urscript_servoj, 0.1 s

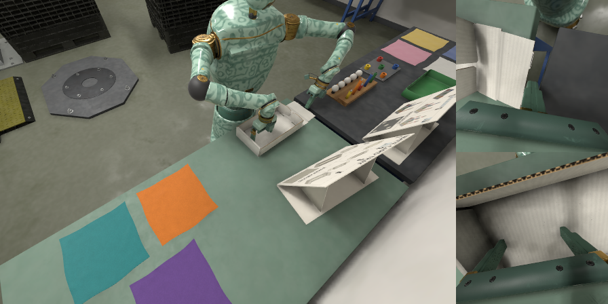R joints 110 31 -110 104 116 -85 87, 497 -124 15, 0 0 -100, -18 98 0, 110. L joints 98 67 -100 126 105 -70 88, 430 221 12, 7 -33 -94, -18 92 -34, 0. Torso joints 214. Base. Camera 1005 -571 818, -51 26 -82, 45 89 0
servoj([1.9189, 0.5324, -1.9264, 1.8184, 2.0213, -1.4920, 1.5169]) # right
rq_move(0) # right
servoj([1.7074, 1.1779, -1.7523, 2.2009, 1.8326, -1.2303, 1.5373]) # left
rq_move(255) # left
set_torso([0.214])
set_base([0.000, 0.000, 0.0000])

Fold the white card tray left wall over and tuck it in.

servoj([1.9024, 0.5309, -1.9301, 1.8109, 2.0080, -1.4820, 1.5095]) # right
servoj([1.6938, 1.1712, -1.7551, 2.1947, 1.8150, -1.2178, 1.5365]) # left
rq_move(254) # left
